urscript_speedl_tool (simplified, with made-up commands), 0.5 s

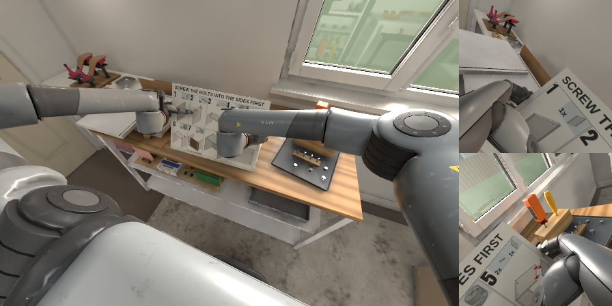R 90 435 488, -8 45 89, 98 18 0, 96, tips 17 -11 122, 29 109 122, 6 105 125, -18 105 121. L -213 435 598, 63 46 63, 76 -18 -62, 96, tips 17 11 122, 29 -109 122, 6 -105 124, -18 -105 121. Base. Head 23 51. Camera 1374, 0 78 63, 100 0 0

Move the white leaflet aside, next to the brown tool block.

right: speedl(in_tool([0.060, -0.016, -0.031, 0.00, 0.00, 0.00]), a=5)
right: rq_move(27)
right: set_thumb([0.000, 0.000, 0.000])
right: set_index([0.000, -0.008, 0.002])
right: set_middle([0.000, 0.000, 0.000])
right: set_ring([0.000, 0.000, 0.000])
left: speedl(in_tool([0.059, 0.016, -0.030, 0.00, 0.00, 0.00]), a=5)
left: rq_move(29)
left: set_thumb([0.000, 0.000, 0.000])
left: set_index([-0.001, 0.008, 0.000])
left: set_middle([0.000, 0.000, 0.000])
left: set_ring([0.000, 0.000, 0.000])
set_base([0.000, 0.000, 0.000])
set_head([0.00, 0.00])
